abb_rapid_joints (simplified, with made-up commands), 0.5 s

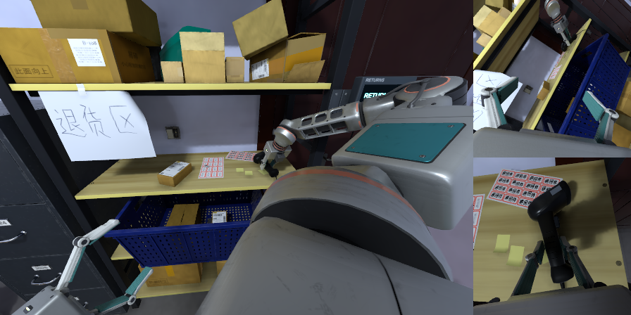R joints 49 130 -71 117 -112 49 38, 299 -780 29, 36 -38 -85, -73 -69 0, 39. L joints 50 24 -73 117 -131 17 -72, 424 -174 76, 14 -99 -1, -34 -4 -94, 144. Torso joints 287. Camera 93 -80 433, 43 -78 -45, -88 -48 0
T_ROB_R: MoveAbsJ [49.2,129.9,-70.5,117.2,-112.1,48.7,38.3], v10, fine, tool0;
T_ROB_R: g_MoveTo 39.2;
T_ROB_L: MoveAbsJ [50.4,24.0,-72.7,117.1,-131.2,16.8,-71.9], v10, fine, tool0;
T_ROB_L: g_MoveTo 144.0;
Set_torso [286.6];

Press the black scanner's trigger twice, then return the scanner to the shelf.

T_ROB_R: g_MoveTo 79.5;
